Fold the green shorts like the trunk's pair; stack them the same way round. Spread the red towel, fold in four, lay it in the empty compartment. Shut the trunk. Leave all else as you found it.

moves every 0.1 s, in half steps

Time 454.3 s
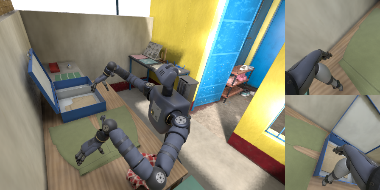C531 R424646497500600500407500463096t515488623i521606624m504606625r487607622l472604602e469642569 L442670366500600500593500537096t515512623i521394624m504394625r487393622l472396602e524657334

hold
R500496500 L500496500
R500484500e500486500 L500486500e500486500
R500470500e502470501 L500470500e500470500
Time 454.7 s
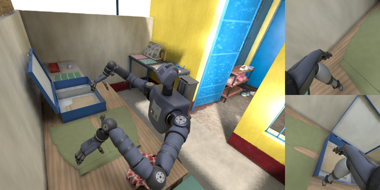C531 R423643497500600500407500463096t515488623i521606624m504606625r487607622l472604602e469641569 L442667366500600500593500537096t515512623i521394624m504394625r487393622l472396602e524656334

R502458501e500460500 L502458501e500460500
R502450501e495458497 L502450501e498456501
R500450500e497456497 L500450500e498454501
R498454499e498454499 L500454500e500454500
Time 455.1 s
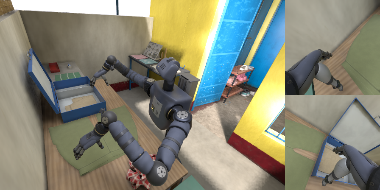C531 R424633497500600500407500463096t515488623i521606624m504606625r487607622l472604602e468631569 L442657366500600500593500537096t515512623i521394624m504394625r487393622l472396602e523647334

R500454500e500454500 L500454500e500454500
R502456501e500456500 L500456500e500456500
R502458501e500456500 L500458500e500456500
R500458500e502456501 L500458500e500456500
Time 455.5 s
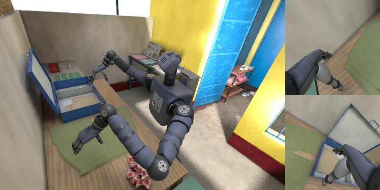C531 R424623497500600500407500463096t515488623i521606624m504606625r487607622l472604602e468622569 L442647367500600500593500537096t515512623i521394624m504394625r487393622l472396602e523637334

R500456500e500456500 L500456500e500458500
R500456500e500458500 L500458500e500458500
R501462498e502458501 L502462501e502460499
R501472498e505464503 L502470501e504466499
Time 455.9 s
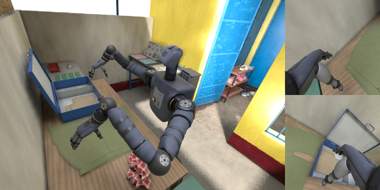C531 R424614497500600500407500463096t515488623i521606624m504606625r487607622l472604602e468612569 L442638367500600500593500537096t515512623i521394624m504394625r487393622l472396602e523628334

R500484500e505476505 L500484500e502478501
hold
hold
hold
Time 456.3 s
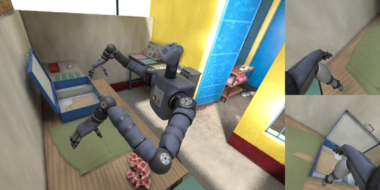C531 R423613497500600500407500463096t515488623i521606624m504606625r487607622l472604602e469609570 L442637367500600500593500537096t515512623i521394624m504394625r487393622l472396602e524625334

hold
hold
B500500502
B499500507
B499500516
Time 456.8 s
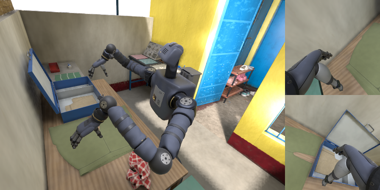C531 R423613496500600500407500462096t515488623i521606624m504606625r487607622l472604602e468609569 L443637366500600500593500538096t515512623i521394624m504394625r487393622l472396602e525625333

B498500524
L503500497 B497500531
L503500497 B496500538
R502498499 L502498499 B496500545
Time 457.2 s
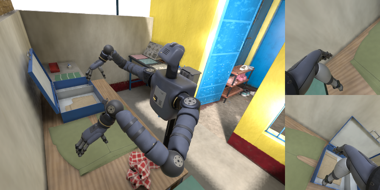C531 R422613484500600500411500454096t515488623i521606624m504606625r487607622l472604602e460609561 L453637356500600500589500546096t515512623i521394624m504394625r487393622l472396602e538625331

B496500551
R501500498 B495500556
L501500498 B495500562
R501500498 B494500567
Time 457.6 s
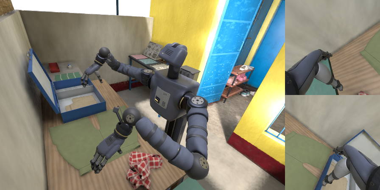C531 R422613461500600500420500440096t515488623i521606624m504606625r487607622l472604602e447609543 L474637340500600500580500560096t515512623i521394624m504394625r487393622l472396602e562625330

B494500572
L502500499 B493499575
B493499578
R502498501 B493499581
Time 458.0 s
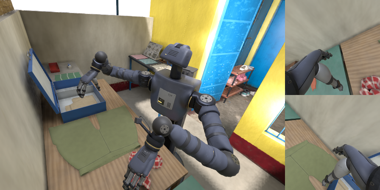C531 R428613431500600500436500423096t515488623i521606624m504606625r487607622l472604602e434609516 L507637325500600500564500577096t515512623i521394624m504394625r487393622l472396602e595625335

R502498501 L501498502 B493499582
B493499583
B492499583
B492499584
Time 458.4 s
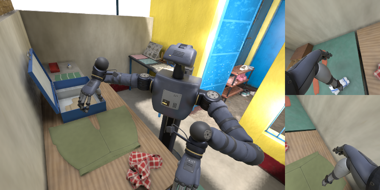C531 R443613400500600500457500410096t515488623i521606624m504606625r487607622l472604602e427609484 L546637317500600500543500590096t515512623i521394624m504394625r487393622l472396602e628625349

B493499582
B494499580
B493499577
B493499574
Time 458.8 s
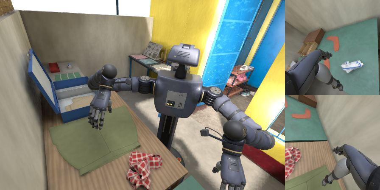C531 R465613375500600500480500402096t515488623i521606624m504606625r487607622l472604602e429609452 L584637319500600500520500598096t515512623i521394624m504394625r487393622l472396602e656625370

B494499570
B495499566
B495499561
B495499555
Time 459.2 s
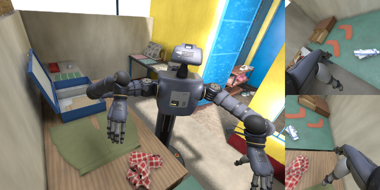C531 R487613358500600500500500400096t515488623i521606624m504606625r487607622l472604602e436609427 L615637328500600500500500600096t515512623i521394624m504394625r487393622l472396602e675625392

B496500549
L498498501 B496500542
R498500501 B497500536
L498500499 B498500529
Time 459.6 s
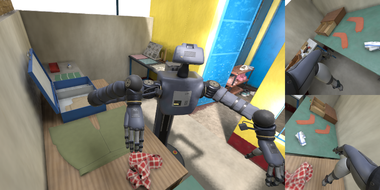C531 R502613351500600500514500401096t515488623i521606624m504606625r487607622l472604602e443609412 L633637337500600500486500599096t515512623i521394624m504394625r487393622l472396602e685625409

R498500501 L498500499 B499500522
B499500514
R498500501 L496500499 B499500506
B495500501
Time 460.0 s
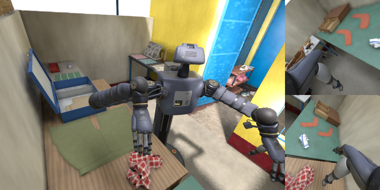C531 R508613348500600500518500402096t515488623i521606624m504606625r487607622l472604602e446609407 L639637341500600500482500598096t515512623i521394624m504394625r487393622l472396602e688625415

B487500500
B475500499
B464500499
B455500498
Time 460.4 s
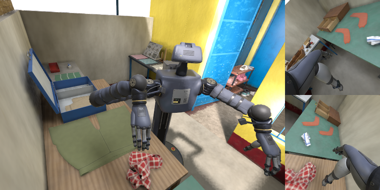C531 R507614357500600500519500402096t515488623i521606624m504606625r487607622l472604602e444609416 L638638350500600501481499598096t515512623i521394624m504394625r487393622l472396602e686625424

B447500498
L499498502 B441500498
B437500498
B434500499
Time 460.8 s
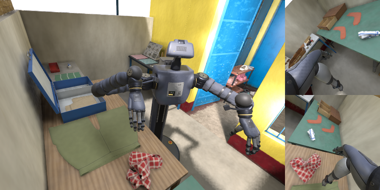C531 R501613382500600500518500402096t515488623i521606624m504606625r487607622l472604602e439609441 L633637375500600500482500598096t515512623i521394624m504394625r487393622l472396602e681625449

B433500499
B435500500
B439500500
B445500500
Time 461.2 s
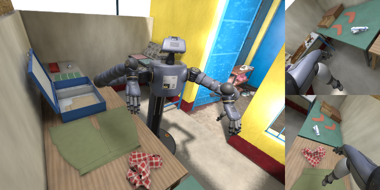C531 R496613411500600500518500402096t515488623i521606624m504606625r487607622l472604602e434609469 L627637403500600500482500598096t515512623i521394624m504394625r487393622l472396602e676625476

B452500500
B461500500
B471500500
B482500500
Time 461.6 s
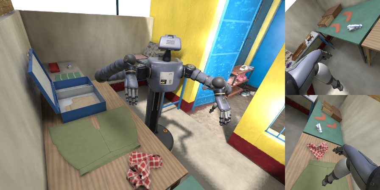C531 R493613429500600500518500402096t515488623i521606624m504606625r487607622l472604602e431609486 L624637421500600500482500598096t515512623i521394624m504394625r487393622l472396602e673625494

B492500500
B498500497
B500500490
B498500480
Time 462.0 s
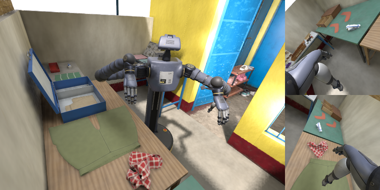C531 R491613430500600500517500401096t515488623i521606624m504606625r487607622l472604602e429609490 L622637421500600500483500599096t515512623i521394624m504394625r487393622l472396602e672625494

R497498503 B497500471
R495498505 B496500463
L496498501 B495500455
B494500448
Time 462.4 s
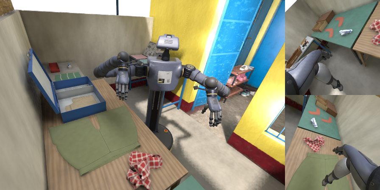C531 R477613440500600500506500400096t515488623i521606624m504606625r487607622l472604602e422609506 L606637416500600500494500600096t515512623i521394624m504394625r487393622l472396602e664625483

B494500441
B494500435
R497500503 B493501430
L498500499 B492501426
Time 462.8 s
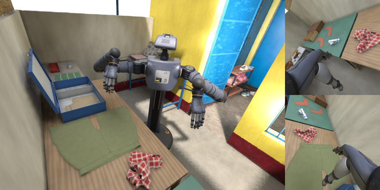C531 R455613460500600500487500401096t515488623i521606624m504606625r487607622l472604602e415609535 L578637411500600500513500599096t515512623i521394624m504394625r487393622l472396602e647625466

B492501423
B492501420
B491501418
B491501417
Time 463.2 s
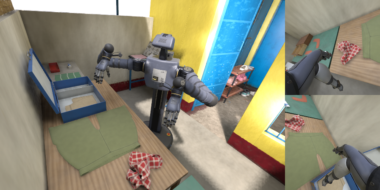C531 R435613490500600500463500407096t515488623i521606624m504606625r487607622l472604602e413609573 L542637413500600500536500593096t515512623i521394624m504394625r487393622l472396602e622625450

B491501417
B492501418
B492501421
B492501424
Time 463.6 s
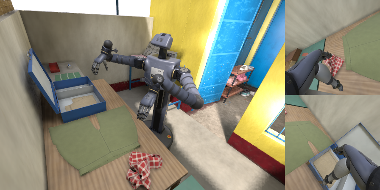C531 R421613525500600500442500419096t515488623i521606624m504606625r487607622l472604602e421609610 L507637424500600500558500581096t515512623i521394624m504394625r487393622l472396602e593625440

B492501428
R502498501 B493500432
B494500438
B494500443
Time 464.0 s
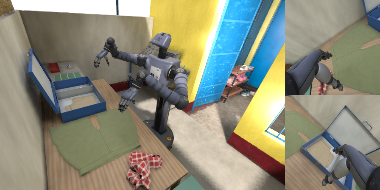C531 R417613556500600500426500433096t515488623i521606624m504606625r487607622l472604602e435609640 L480637440500600500574500567096t515512623i521394624m504394625r487393622l472396602e568625438

R501500496 B494500450
L502500499 B495500457
B497500466
L502500499 B498500473
